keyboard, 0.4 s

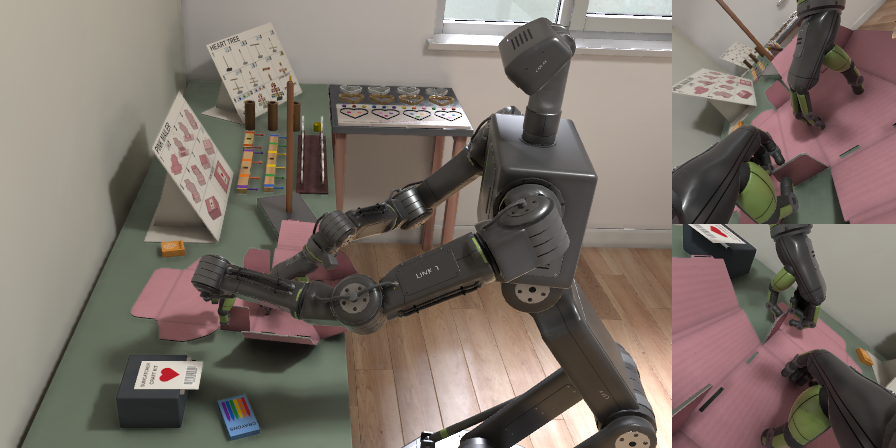R -71 958 1315, -1 100 -7, -100 -2 -4, 73, tips 14 2 125, 21 90 125, 4 89 125, -12 91 122, -27 90 109. L -195 933 1254, -7 99 11, -3 11 -99, 8, tips 18 -30 107, 18 -63 108, 6 -43 73, -10 -41 64, -22 -40 58. Base. Camera 1755, 2 49 87, 100 -4 0

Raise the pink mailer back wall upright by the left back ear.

R> x2 thumb 0 1 -1 middle 0 1 0 L> x8 thumb 0 -5 0 index 0 5 0 middle 0 0 1 ring 0 0 1 little 1 1 1
